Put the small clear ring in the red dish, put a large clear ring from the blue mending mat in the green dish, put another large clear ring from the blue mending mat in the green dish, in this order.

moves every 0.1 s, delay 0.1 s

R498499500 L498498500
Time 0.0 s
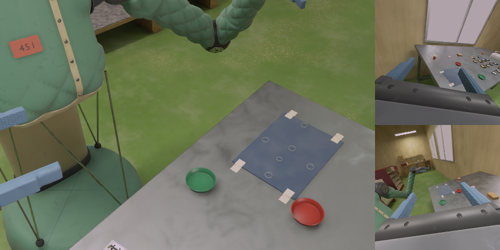C545 R454598341582507557557498418110e344700327 L577621471533511406406502467110e522716585

Re491495498
Re476486493 L499498500
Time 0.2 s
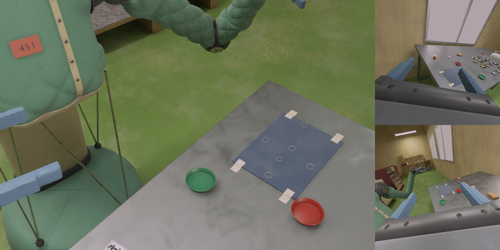C545 R454598341582507557557498418110e343699327 L577620471533511406406502467110e522716585

Re467479491
Re466476491
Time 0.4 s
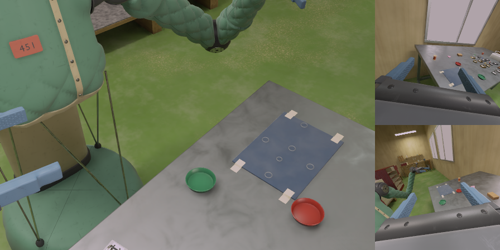C545 R454598341582507557557498418110e335694325 L577620471533511406406502467110e522716585

Re468475492
Re469474493
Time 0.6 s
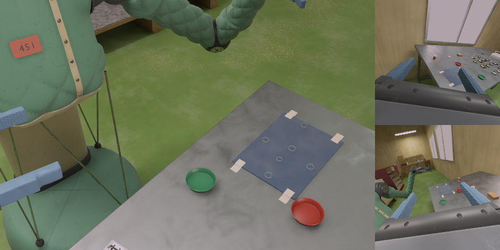C545 R454598341582507557557498418110e331691324 L577620471533511406406502467110e522716585

R499498500e471473494
Re473473495
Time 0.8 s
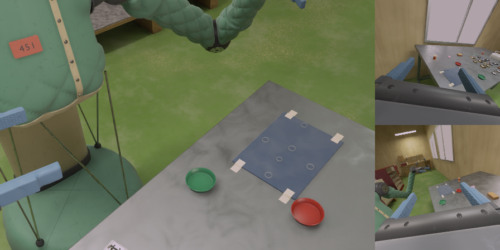C545 R454598341582507557557498418110e321682322 L577620471533511406406502467110e522716585

Re475473495 L499499501
Re476474496
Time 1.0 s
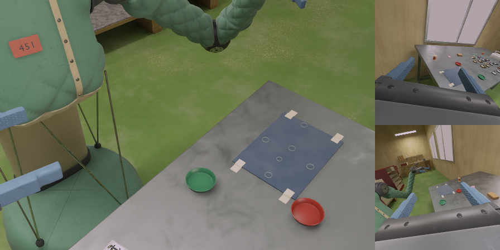C545 R454598341582507557557498418110e315676321 L577620471533511406406502467110e522716585

Re479474497
Re481474497
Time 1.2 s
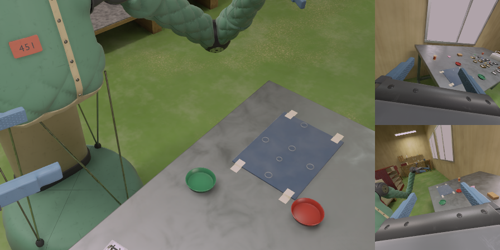C545 R454598341582507557557498418110e310670320 L577620471533511406406502467110e522716585

Re481475498
Re488479498
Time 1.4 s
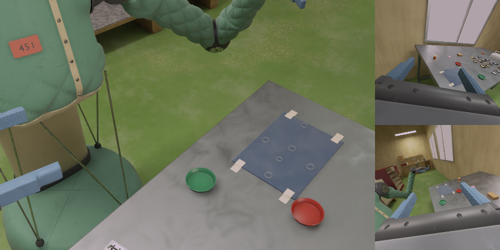C545 R454598341582507557557498418110e305664320 L577620471533511406406502467110e522716585

hold
hold
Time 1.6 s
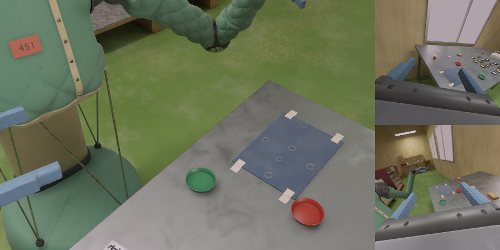C545 R454598341582507557557498418110e303661320 L577620471533511406406502467110e522716585

hold
R504502504500501501493
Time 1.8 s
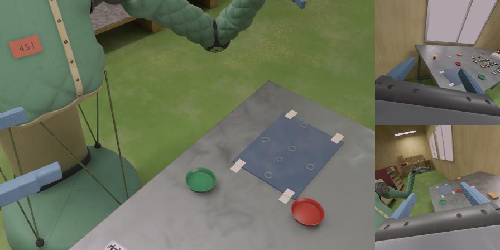C545 R454598341582507557557498418110e303661320 L577620471533511406406502467110e522716585

R510506508500502502487
R519510513499503504500
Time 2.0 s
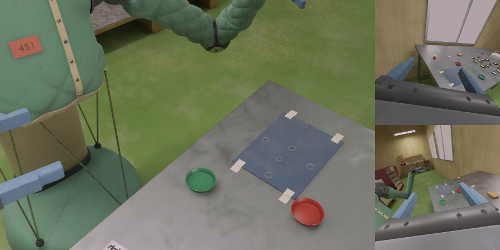C545 R456599342583508556556499417097e304661319 L577620471533511406406502467110e522716585

R527514518498504506493
R534518522498506509500
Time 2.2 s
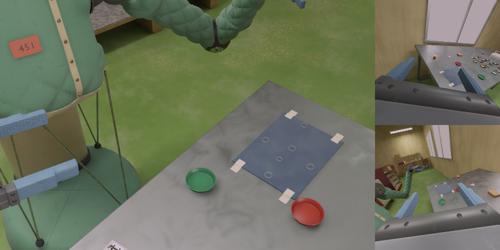C545 R463603346584513553554500416090e308659317 L577620471533511406406502467110e522716585

R537520524498508511493
R539521525497509513500
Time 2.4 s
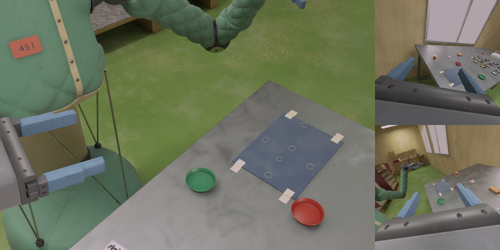C545 R471607351585520549549504413083e313655314 L577620470533511406406502467110e522716585

R539521525497510514494
R537520524497510514500
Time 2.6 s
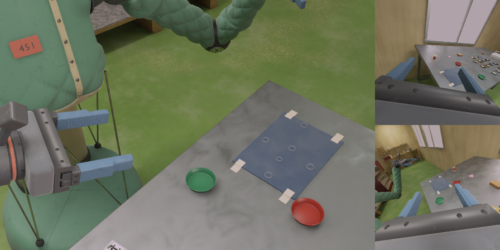C545 R480612356586530542542507410077e321650311 L577621471533511406406502467110e522716585

R536520523497510515493
R535519521497510515500
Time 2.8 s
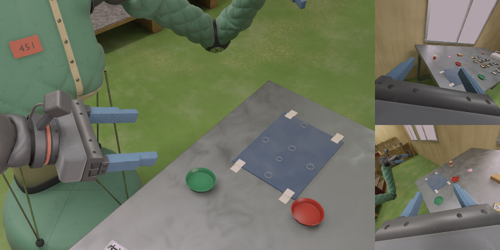C545 R488617361585540536535509407070e331645308 L577621471533511406406502467110e522716585

R534518521497511515493
R533518521497511515500 L498498500
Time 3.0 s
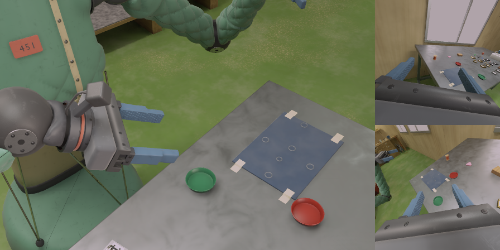C545 R496621365582550528527511404063e343641306 L577621471533511406406502467110e522716585

R533518521496510515494e562480497
R533519521496510515500e563480500
